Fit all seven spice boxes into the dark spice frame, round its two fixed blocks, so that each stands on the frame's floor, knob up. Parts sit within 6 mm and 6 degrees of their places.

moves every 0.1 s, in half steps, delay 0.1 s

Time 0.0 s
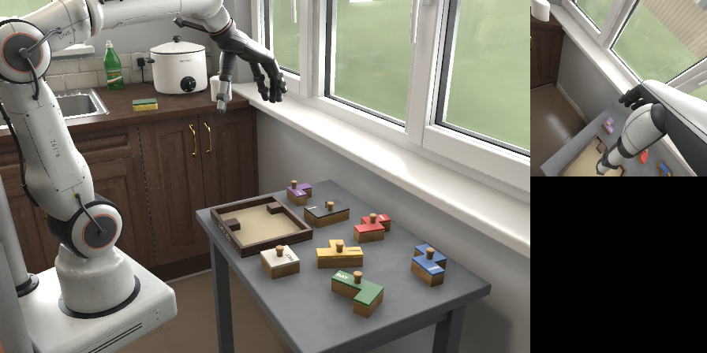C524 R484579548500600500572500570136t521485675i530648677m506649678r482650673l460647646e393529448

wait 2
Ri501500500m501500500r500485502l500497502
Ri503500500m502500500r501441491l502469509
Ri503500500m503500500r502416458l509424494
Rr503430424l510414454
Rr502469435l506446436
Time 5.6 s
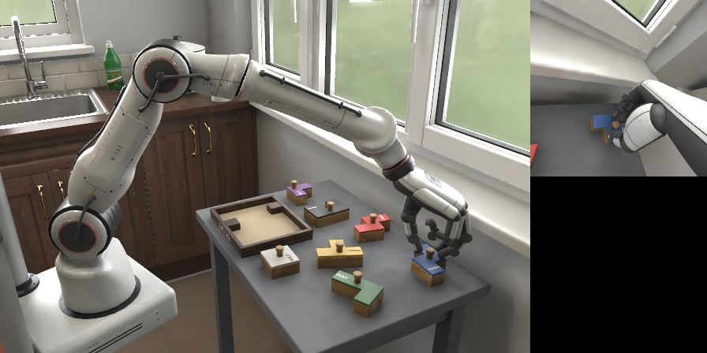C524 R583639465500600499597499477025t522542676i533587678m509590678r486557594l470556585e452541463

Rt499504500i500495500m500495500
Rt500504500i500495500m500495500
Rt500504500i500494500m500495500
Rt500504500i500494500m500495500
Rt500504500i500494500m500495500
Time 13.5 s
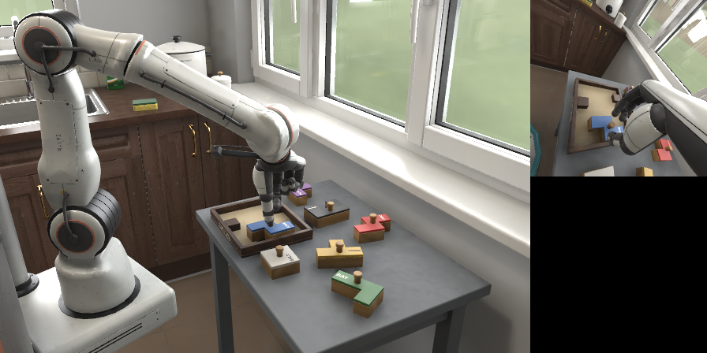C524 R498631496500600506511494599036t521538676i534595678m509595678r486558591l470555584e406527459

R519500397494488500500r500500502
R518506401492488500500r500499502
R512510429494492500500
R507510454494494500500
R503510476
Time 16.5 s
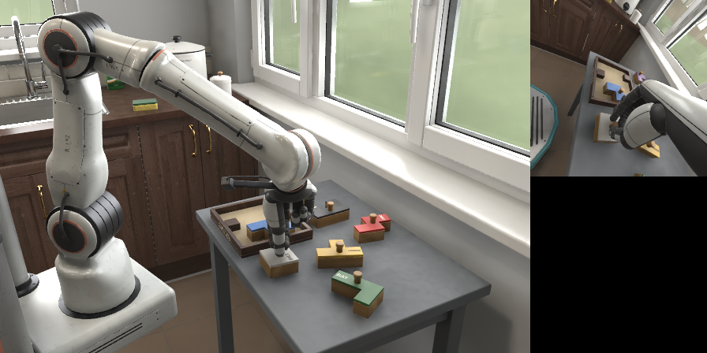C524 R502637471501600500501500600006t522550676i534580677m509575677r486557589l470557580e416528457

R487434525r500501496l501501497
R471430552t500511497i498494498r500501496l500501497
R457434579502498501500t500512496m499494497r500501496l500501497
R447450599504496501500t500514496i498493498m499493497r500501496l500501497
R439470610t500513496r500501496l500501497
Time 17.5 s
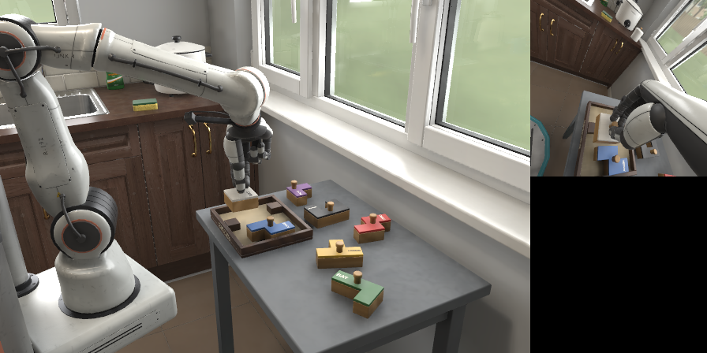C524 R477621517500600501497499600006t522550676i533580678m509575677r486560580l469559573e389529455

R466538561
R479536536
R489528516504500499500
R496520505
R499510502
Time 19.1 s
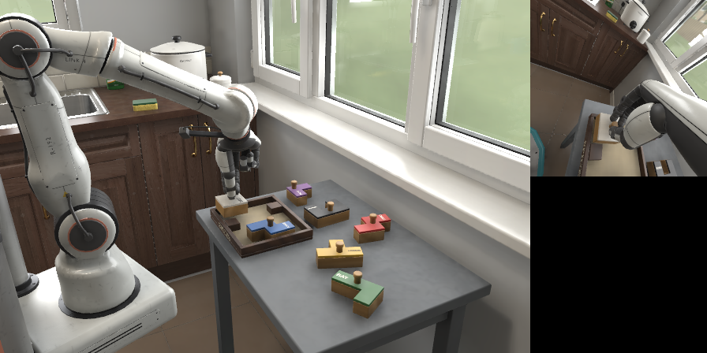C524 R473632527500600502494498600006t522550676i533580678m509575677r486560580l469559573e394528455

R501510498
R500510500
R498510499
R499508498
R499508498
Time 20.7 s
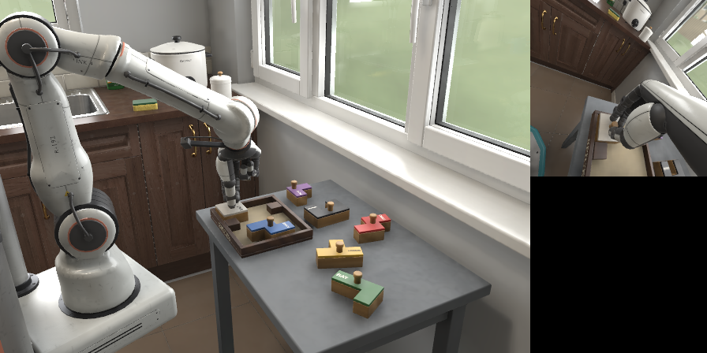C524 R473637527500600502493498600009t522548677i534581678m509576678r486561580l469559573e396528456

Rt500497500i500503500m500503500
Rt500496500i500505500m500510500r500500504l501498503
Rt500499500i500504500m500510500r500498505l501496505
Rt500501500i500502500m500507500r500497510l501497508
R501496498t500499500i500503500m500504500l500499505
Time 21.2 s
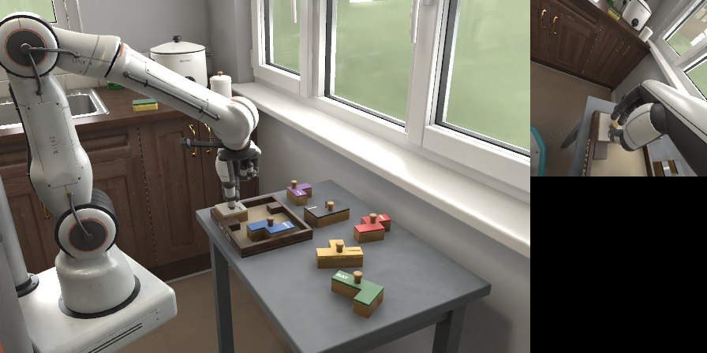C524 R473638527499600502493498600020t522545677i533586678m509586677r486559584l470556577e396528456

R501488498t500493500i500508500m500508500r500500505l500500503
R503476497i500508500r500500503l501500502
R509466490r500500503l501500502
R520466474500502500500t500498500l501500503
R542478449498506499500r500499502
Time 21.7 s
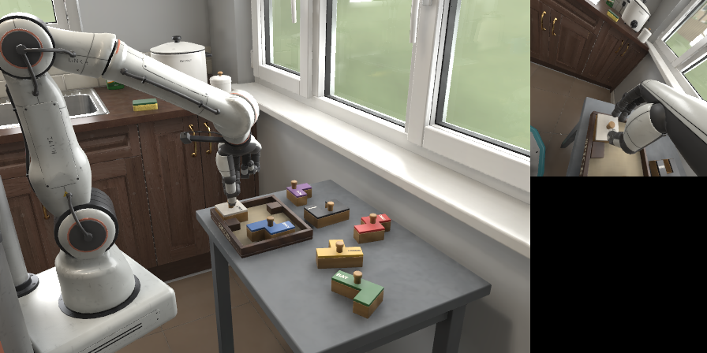C524 R474632525500600503493497600035t522539677i533595678m509595678r486558592l470556582e394528456

R563492426498508501500l500500502
R575500411498508501500
R582500403498510499500
R583500399498510499500
R584502397496510501500
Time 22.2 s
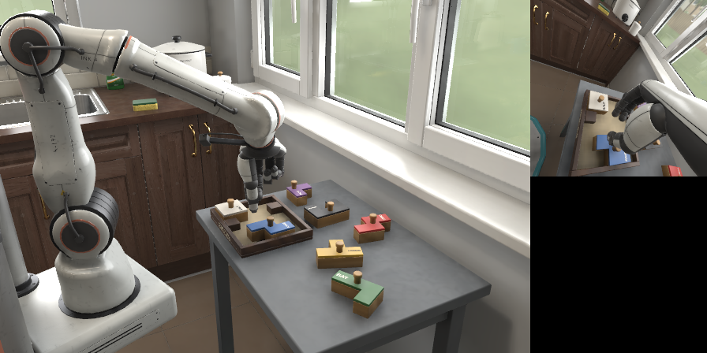C524 R492630503500600503502497600035t521538677i533595678m509595678r486557594l470556585e405527460

R583502401496510501500
R583502399496510499500
R583502399496510499500
R585502400496510499500
R585504400496508499500
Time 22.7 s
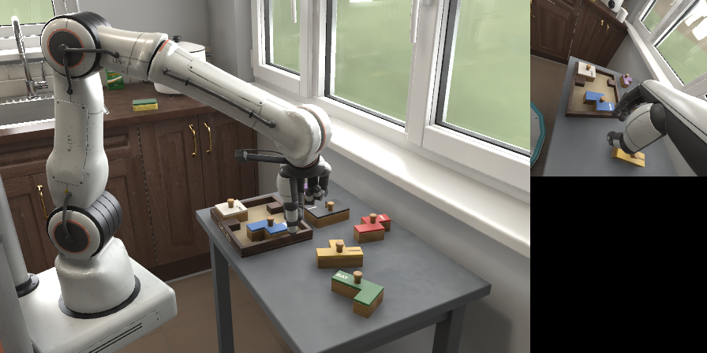C524 R515630476500600502511498599035t521538677i533595678m509595678r486557594l470556585e425530456

R583506401496510499500
R579508404496510499500
R573508413497508497500
R557508431497506497500
R542506449497506497500
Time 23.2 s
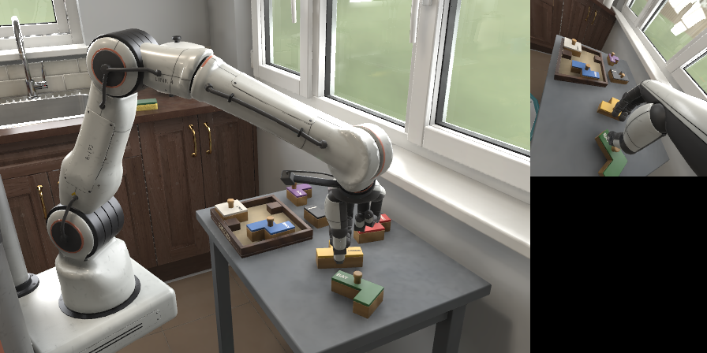C524 R536631451500600501519499598035t521538677i533595678m509595678r486557594l470556585e444538446

R522504473
R510502488
hold
R500500500498500499500
hold
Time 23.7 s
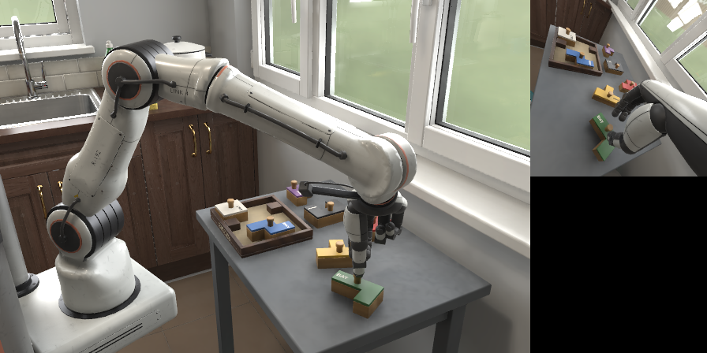C524 R541632445500600500521500598036t521538677i533595678m509595678r486557594l470556585e446539445

hold
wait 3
R498498501
R497498503
hold
R498498501
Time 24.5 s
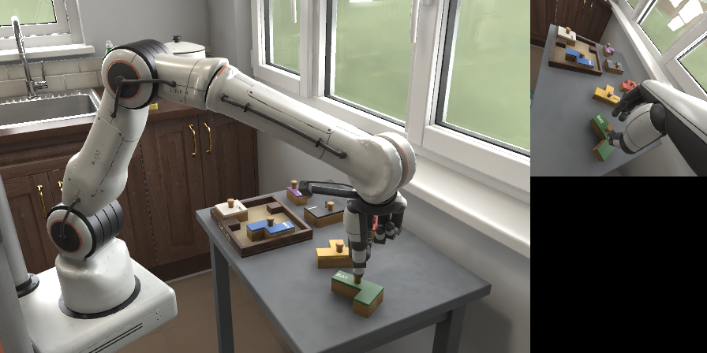C524 R541632445500600500521500598036t521538677i533595678m509595678r486557594l470556585e446539445

hold
Rt500501500i500499500
R498506501t500505500i500495500m500496500
R498516501
R498522501t500505500i500495500m500496500
R498526501t500504500i500495500m500496500
R498522501t500504500i500495500m500496500
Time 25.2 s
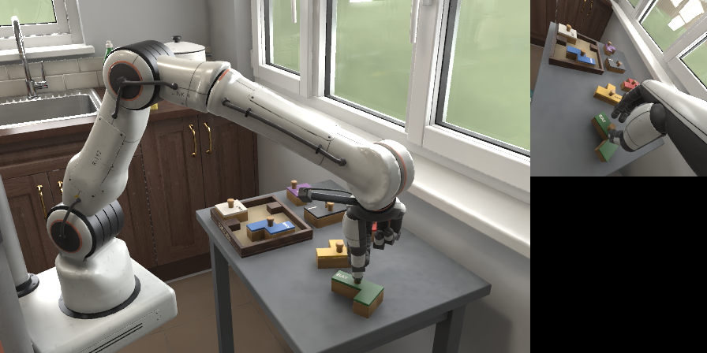C524 R541637445500600500521500598024t522544677i533588678m509590678r486557594l470556585e447540445

R498516501t500504500i500495500m500496500
Rt500504500i500495500m500496500
R500500500t500504500i500495500m500496500
R500498500t499504500i500494500m500495500
Rt499505500i500494500m500495500
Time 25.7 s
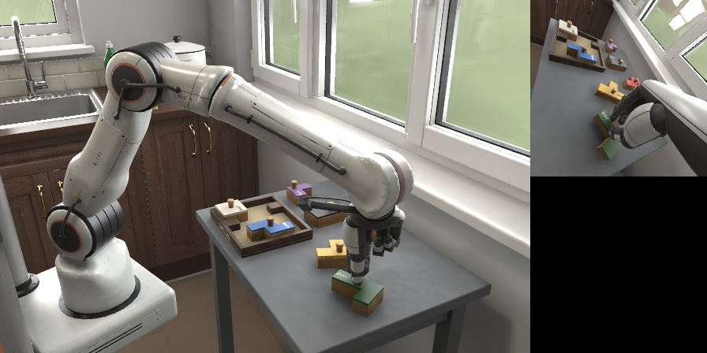C524 R541639445500600500521500598011t522550677i534581679m509583678r486557594l470556585e448540444

Rt499500500i500499500m500495501
Rt501503499i500498499m500499500
Rt501511496i499495497m499497497r500501497l501500498
Rt502518494i498492497m499495496r500500496l501501496
Rt501516495r500500496
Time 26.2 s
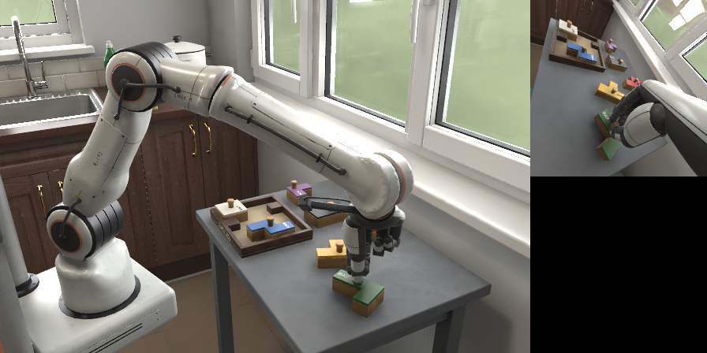C524 R541640445500600500521500598006t521552676i534578678m509582677r486557592l470556583e448540444

R498498501t502514496m500494497r500500496l501501496
Rt502512496r500500496l501501497
R498490501t502511497i499494498m500494498r500500496l501501497
R498476501m500495498r500501496l500501497
R494456507501502498500t501510497i499495498r500501496l500500497
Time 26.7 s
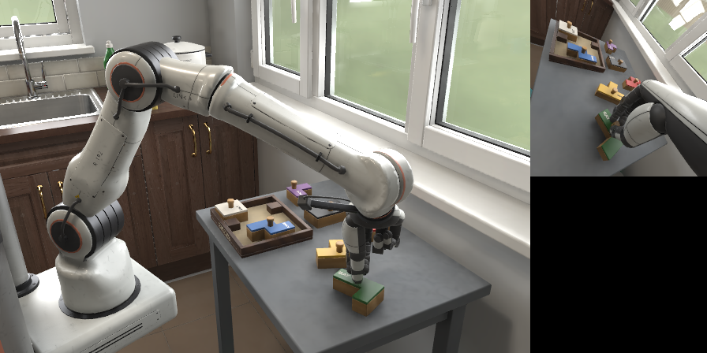C524 R541637445500600500521500598006t521552676i534578678m509582678r486557586l470558577e447540445

R487438517500504500500r499501496l500501497
R471432542500506500500t501511496r499501496l500501497
R455436568500510500500t501513496i498494498m500494497l500501497
R441452589502514501500t501514496i498493498m500493497r500502498l500501498
R431470601502516501500
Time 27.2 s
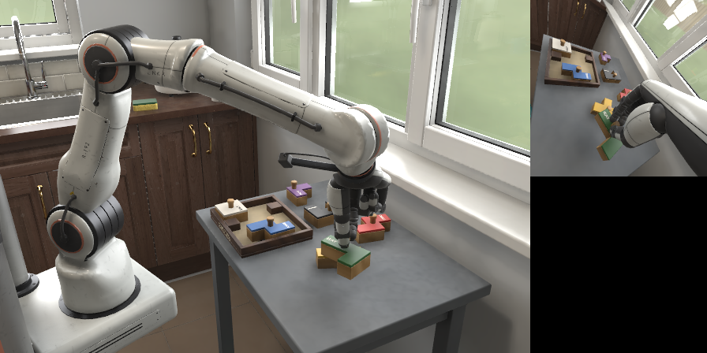C524 R532622459501600500529499596006t521552676i534578678m509582677r486559580l469559573e431532452

R428488606502518501500r500502499
R427494608502518499500r499502499
R428498606502518499500
R428498606504518499500
R427498608504518499500
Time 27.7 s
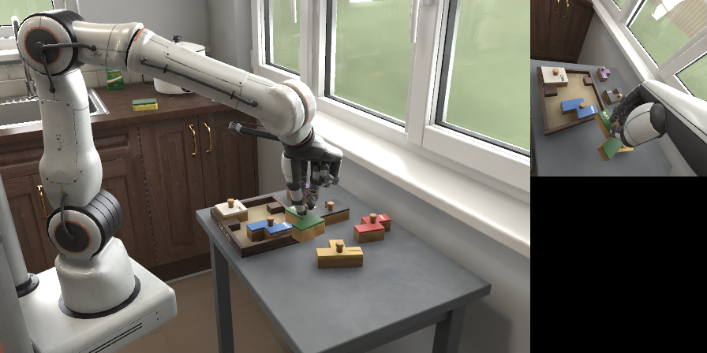C524 R512621489501600501545498589006t521552676i534578678m509582677r485561579l469560572e403527460

R427498608502516499500
R427498608502516499500
R428500604504516499500
R435508596504516499500
R442518585504514499500
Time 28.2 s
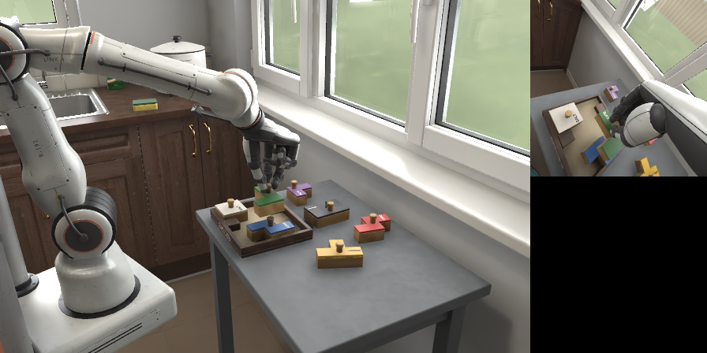C524 R493622517503600501559497581006t521552676i534578678m509582677r485561579l469560572e383530452

R457520565504510499500
R473520544502506499500
R487516523
R495512509
R499504502
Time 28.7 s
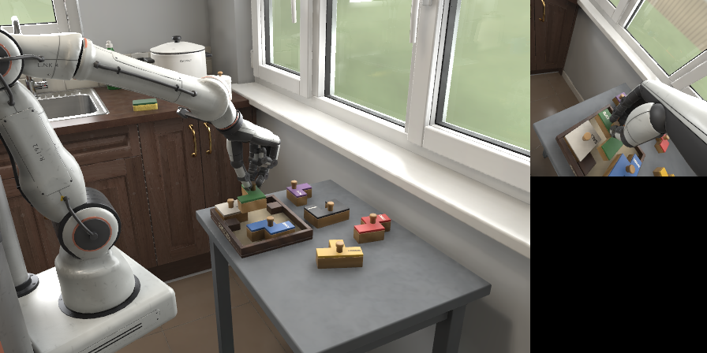C524 R486627528503600502563496577006t521552676i534578678m509582678r485561579l469560572e384531447

hold
hold
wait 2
R502500499
hold
R501500498
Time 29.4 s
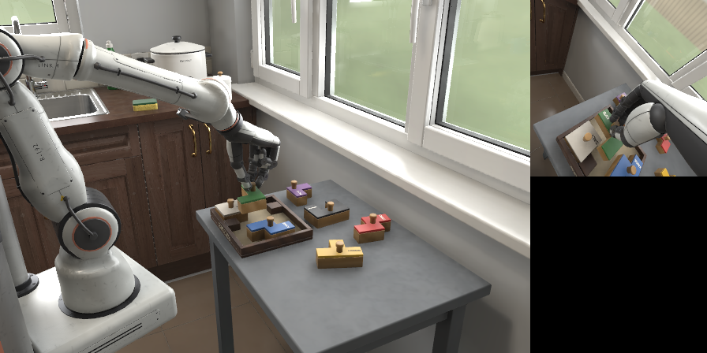C524 R486627528503600503563496577006t521552676i534578678m509582678r485561579l469560572e384531447

hold
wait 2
R501500498499498502500
R499502498498492506500
R498504499500490508500
R500506500500494506500
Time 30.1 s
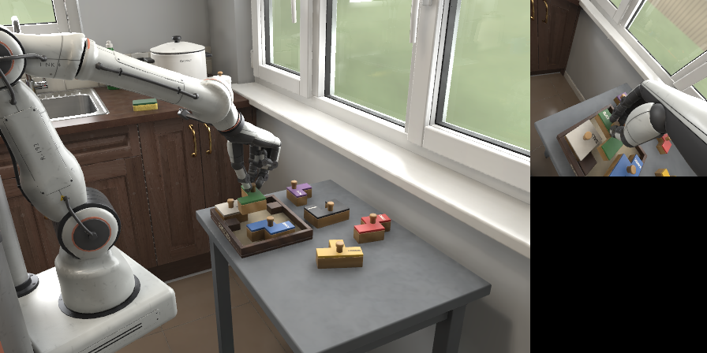C524 R486627527501600502560498580006t521552676i534578678m509582678r485561579l469560572e386530449

R501510498499496502500
R498510499
R498510499
R501510498
R501510498500502500500
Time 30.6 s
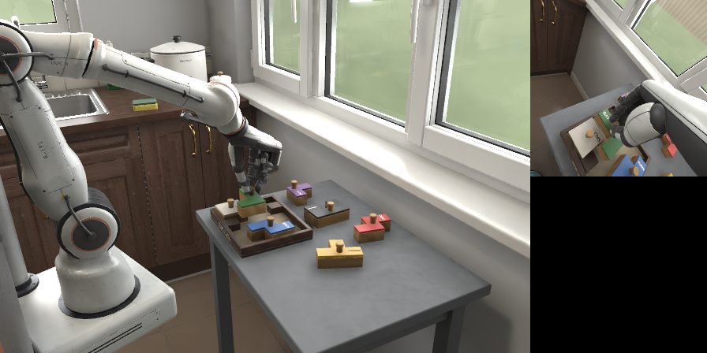C524 R486630528499600502558499581006t521552676i534578678m509582678r485561579l469560572e387530450

R500510500
R498510499
R500508500
R500508500
R500510500
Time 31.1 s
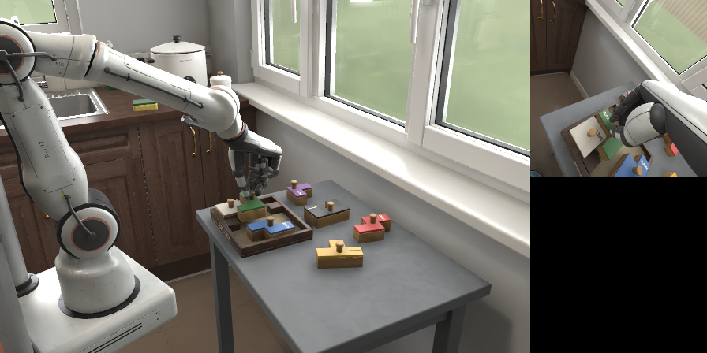C524 R486633528499600502559499581006t521552676i534578678m509582678r485561579l469560572e388529451

R498510499
R496510499
R496510499
R498508501
R498508501
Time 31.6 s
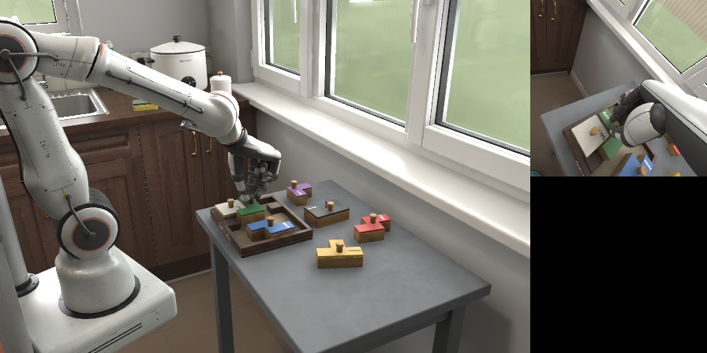C524 R485636528499600502559499581006t521552676i534578678m509582678r485561579l469560572e389529451

R498506499
R500504500
hold
hold
hold
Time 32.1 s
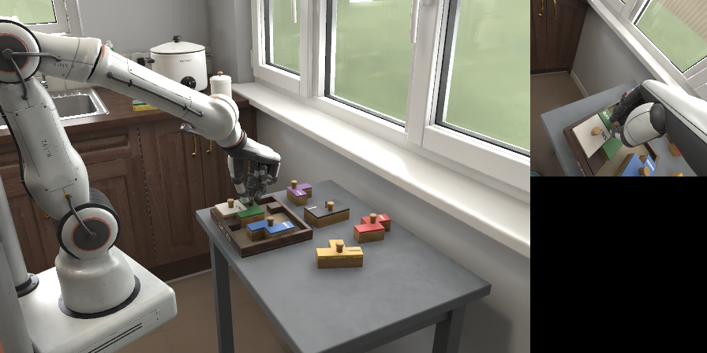C524 R485637528499600502559499581006t521552676i534578678m509582678r485561579l469560572e390529451

R501500498t501509498i499496499m499495498
R501502498t500502500i500499500m500499500
Rt500499500i500501500m500501500
Rt500499500i500501500m501502500
Rt500498499i500502499
Rt500498500i500503500m500502500
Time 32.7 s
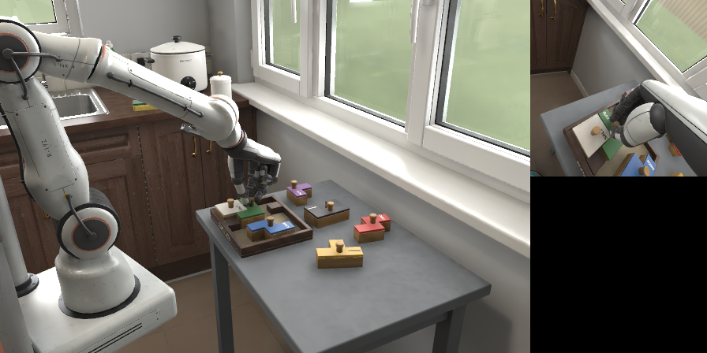C524 R485638528499600502559499581010t521550677i534579678m509584678r485561579l469560572e390529451

Rt500495500i500508500m500505500r500499502l500499502
Rr501495505l501497507
Rt500498500i500504500m500502500r500497508l500498505
R500496500t500498500i500503500m500501500r500499505l501498507
R502488499t500493500i500507500m500506500r500500503l501499506
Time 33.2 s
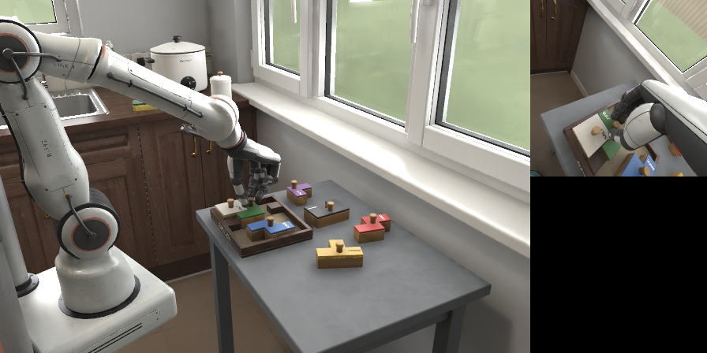C524 R485638528499600502559499581020t521546677i534587678m509588678r486557586l469557578e390529451

R511476497500502500500t500492500i500508500m500507500r500500503l501498504
R532466497500506500500r500500503l501500503
R560464494500512500500r500500503l501500502
R588476492498516499500r500500503
R607490489498520499500r500500503
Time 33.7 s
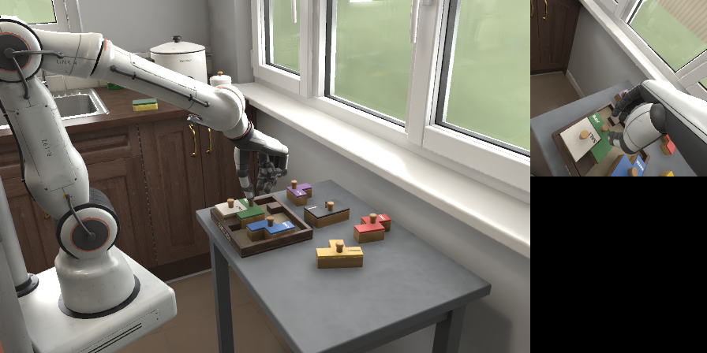C524 R494631527499600502564499577036t521538677i534595678m509595678r486557591l470556584e395528455

R616500487498522499500r500500503
R618504488499522498500
R615506489497522495500
R603506490497520495500
R584506491499516496500
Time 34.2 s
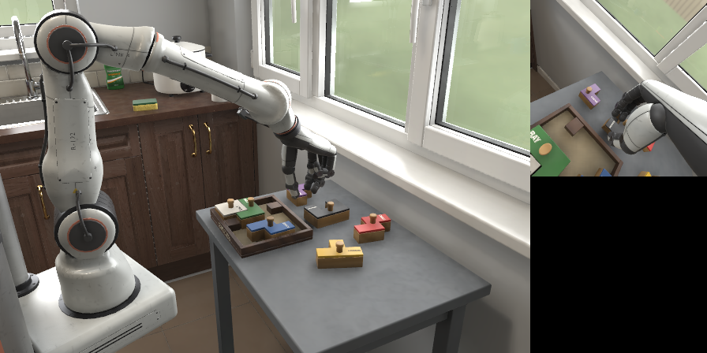C524 R526631524499600500578501563036t521538677i534595678m509595678r486557594l470556585e417529465

R560506494499512496500
R532502497
R513500498499502496500
hold
R498500499
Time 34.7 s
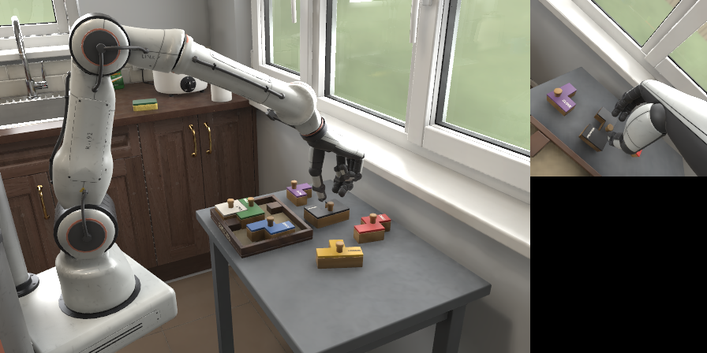C524 R538632522500600499582500557036t521538677i534595678m509595678r486557594l470556585e423530467

hold
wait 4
R498498499
hold
hold
R498508499t501504500i500495500m500496500
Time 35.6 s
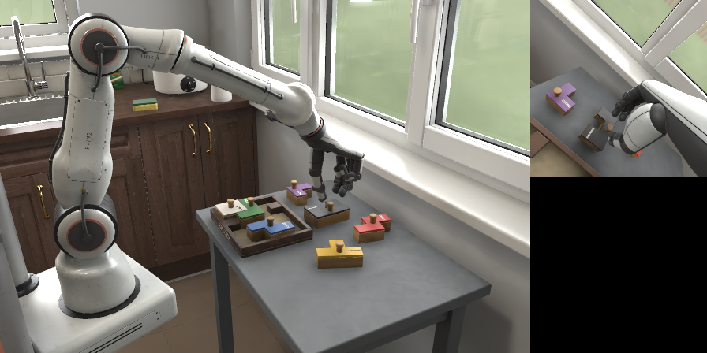C524 R537632523501600499582500557036t521538677i534595678m509595678r486557594l470556585e423530467

R498518499500502500500t501505500i500494500m500495500
R500526500t500505500i500494500m500495500
R500526500t500504500i500494500m500495500
R498522499t500504500i500494500m500495500
R498514499t500504500i500494500m500495500
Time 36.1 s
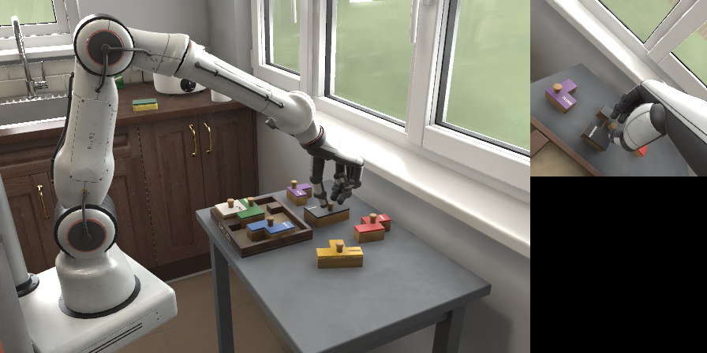C524 R537638523500600499583500556022t521544677i534587678m509588678r486557594l470556585e425530467

Rt500504500i500494500m500495500
R498500499t500504500i500494500m500495500
R498498499t500505500i500494500m500495500
Rt500505500i500493500m500495500
Rt500499500i499499499m500494500
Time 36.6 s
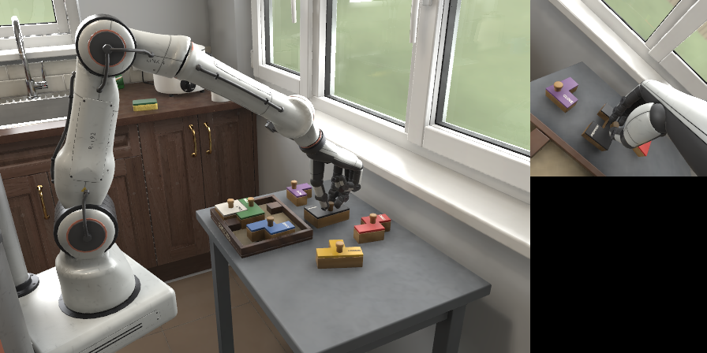C524 R537639523500600499583500556009t521549677i535578679m509580678r486557594l470556585e426530468

Rt500506498i499496498m499498498r500500499
Rt501515495i498494497m499495497r500501496l500500497
Rt502522493i498491497m499494496r500500496l501500496
Rt502516495i498493498m500494497r500500496
Rr500500496l501501496
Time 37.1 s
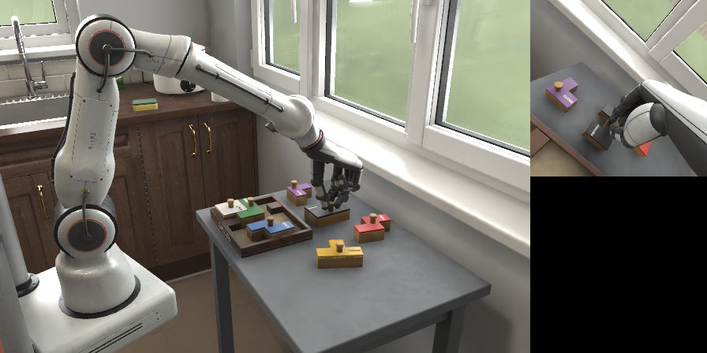C524 R537639523500600499583500556006t521551676i534577678m509579678r486557590l470556581e426530468

R498496499t502514496r500500496
R498486499t502513496r500501496l501501497
R499472498r500501496l500501497
R493450496500504500500t501512496r499501496l500501497
R483432493500512500500m499495498r499501496l500501497
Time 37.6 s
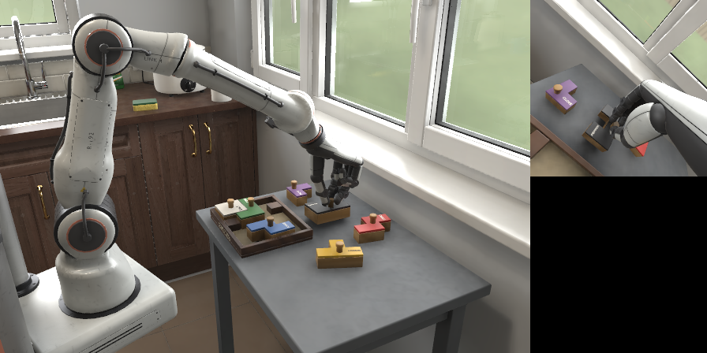C524 R537634522500600499583500555006t521551676i534577679m509579678r486558583l470558576e423530467

R468426487500524500500t501513496m499494497l500501497
R454432480500534500500t502515495i498492497m499493497r500502498
R446444476498540499500m500493497r500502498l500501498
R443456475498544499500
R443468475498546499500r499502499
